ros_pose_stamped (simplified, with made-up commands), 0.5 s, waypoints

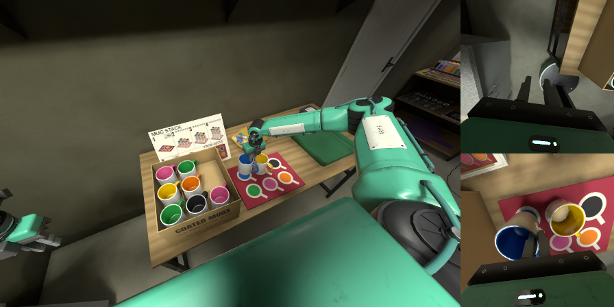R 587 -344 149, 1 1 -100, 1 -100 -1, 7. L 408 404 311, 0 0 -100, 1 -100 0, 26. Base. Head -22 48. Camera 129 -29 798, 62 -25 -75, -37 -93 0
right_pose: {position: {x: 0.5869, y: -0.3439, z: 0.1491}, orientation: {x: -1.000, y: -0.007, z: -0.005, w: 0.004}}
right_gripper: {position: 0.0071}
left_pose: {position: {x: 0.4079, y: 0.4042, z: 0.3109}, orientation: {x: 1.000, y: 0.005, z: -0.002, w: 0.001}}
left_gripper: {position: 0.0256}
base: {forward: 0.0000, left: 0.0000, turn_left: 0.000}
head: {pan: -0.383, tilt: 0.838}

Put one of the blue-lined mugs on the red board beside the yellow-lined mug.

right_pose: {position: {x: 0.5871, y: -0.3429, z: 0.0964}, orientation: {x: -1.000, y: 0.000, z: -0.006, w: 0.008}}
right_gripper: {position: 0.0001}
left_pose: {position: {x: 0.4077, y: 0.4053, z: 0.3106}, orientation: {x: 1.000, y: 0.000, z: -0.001, w: 0.001}}
base: {forward: 0.0000, left: 0.0001, turn_left: 0.000}
